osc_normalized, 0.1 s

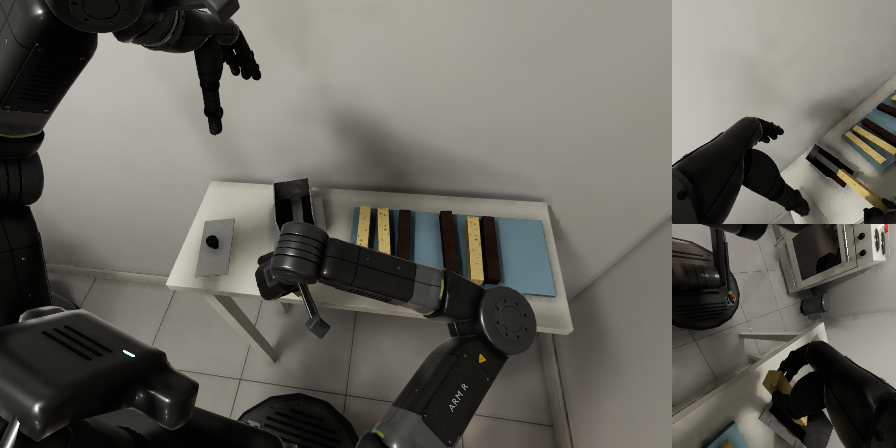R 367 -35 104, 49 -12 -86, -41 84 -35, 20, tips 15 30 124, 23 65 125, 6 65 125, -10 42 56, -22 42 51. L 474 36 441, 0 0 -100, -100 0 0, 96, tips 15 12 123, 21 -106 124, 4 -106 125, -13 -107 122, -28 -104 102. Base. Camera 115 -240 742, 52 22 -83, 28 -96 -8

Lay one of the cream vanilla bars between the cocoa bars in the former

[0.000, -0.003, -0.040, 0.000, 0.000, 0.000, 0.89, 0.000, 0.000, 0.000, 0.000, 0.000, 0.000, 0.000, 0.000, 0.000, 0.000, 0.000, 0.000, 0.000, 0.000, 0.000, 0.000, 0.000, 0.000, 0.000, 0.000, 0.000, -1.00, 0.000, 0.000, 0.000, 0.000, 0.000, 0.000, 0.000, 0.000, 0.000, 0.000, 0.000, 0.000, 0.000, 0.000, 0.000, 0.000, 0.000, 0.000]
